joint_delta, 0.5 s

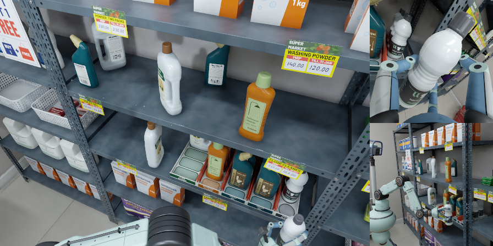R joints 63 55 94 -34 -70 107, 441 -608 171, 86 -51 2, -51 -86 4, 76, tips 0 -36 147, 39 32 147, -41 31 147. Torso joints 313. Base. Camera -78 -441 1071, 66 30 -69, 42 -91 0

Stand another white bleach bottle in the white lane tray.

R463509466533532497485t500528490i492483499m512484499 B500500500
